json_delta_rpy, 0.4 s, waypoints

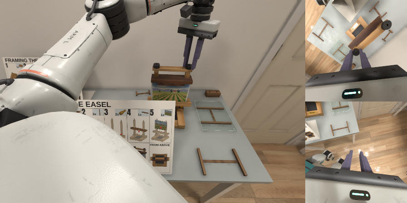R 347 -236 324, 32 14 -94, 39 -92 0, 28. L 585 303 307, 0 0 -100, -11 99 0, 26. Base. Head 46 43. Camera 128 59 555, 51 52 -68, 72 -70 0

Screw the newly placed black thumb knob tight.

{"right": {"position": {"x": -0.4, "y": -0.2, "z": 0.6}}, "left": {"position": {"x": -0.2, "y": -0.5, "z": 0.3}, "rotation": {"roll": 0.0, "pitch": 0.0, "yaw": -16.5}, "grip": 0.00}, "base": {"forward": 0.2, "left": 0.0, "turn_left": 0.0}, "head": {"pan": -0.1, "tilt": 0.0}}
